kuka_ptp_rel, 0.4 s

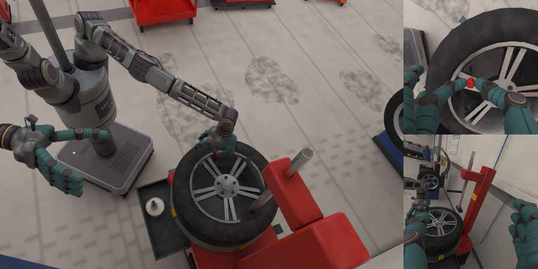R joints 58 -14 0 134 89 65 -64, 544 -478 824, 96 24 -16, 28 -91 30, 202, tips 0 -119 232, 37 116 235, 0 116 235, -37 116 235. L joints -30 87 -65 45 50 71 172, 901 14 309, 0 -1 -100, 100 -3 1, 16, tips 0 23 232, 37 -126 232, 0 -21 234, -37 -125 232. Torso joints 231. Camera 976 -725 1685, -13 50 -86, 91 40 10

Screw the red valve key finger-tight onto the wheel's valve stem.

R: PTP_REL {A1 -0.04, A2 0.01, A3 0.05, A4 0.00, A5 0.04, A6 -0.08, A7 -0.01}
L: PTP_REL {A1 0.55, A2 0.47, A3 0.35, A4 0.05, A5 0.03, A6 -0.74, A7 -0.34}
L: GRIP(1.5)
